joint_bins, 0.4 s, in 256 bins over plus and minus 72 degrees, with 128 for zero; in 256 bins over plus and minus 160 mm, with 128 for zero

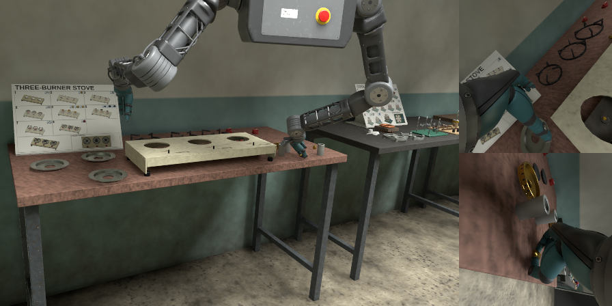R joints 5 30 -61 86 -32 -73 60, 382 -252 1, 3 -59 -81, 100 4 1, 4, tips 18 33 105, 18 61 107, 6 43 71, -10 40 63. L joints -33 31 32 108 52 -54 -20, 350 527 178, 0 0 -100, -100 0 0, 96, tips 15 12 123, 21 -106 124, 4 -106 125, -13 -107 122. Torso joints 587. Base. Camera -1250 438 490, 94 -20 -27, -19 -98 6

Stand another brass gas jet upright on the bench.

123 137 137 140 143 141 140 4 128 127 128 127 129 128 128 128 124 128 129 125 128 128 128 128 128 128 128 255 128 128 128 128 128 128 128 128 128 128 128 128 128 128 128 128
